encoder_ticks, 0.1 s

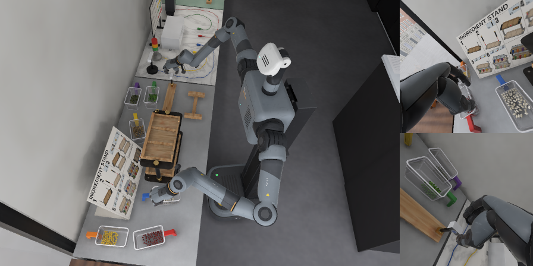R joints 14 102 -63 99 20 -24 79, 462 -610 162, -7 -29 -96, 97 -24 0, 43, tips 17 17 123, 26 77 125, 6 77 124, -13 40 67. L joints 16 71 -29 119 39 -65 55, 566 318 254, 0 1 -100, -99 -11 0, 20, tips 17 -21 124, 26 -72 125, 6 -44 74, -13 -40 67. Torso joints 792. Base. Camera 488 742 1462, -10 -54 -84, -99 12 5
2206,3204,1330,3178,2278,1780,2941,43,17,17,123,26,77,125,6,77,124,-13,40,67,2233,2856,1717,3403,2488,1311,2676,20,17,-21,124,26,-72,125,6,-44,74,-13,-40,67,792,0,0,2048

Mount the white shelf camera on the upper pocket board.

2204,3200,1331,3173,2273,1781,2944,43,17,17,123,27,76,124,6,76,124,-13,40,67,2233,2857,1717,3404,2488,1311,2676,20,17,-21,124,26,-72,125,6,-44,74,-13,-40,67,792,0,0,2048
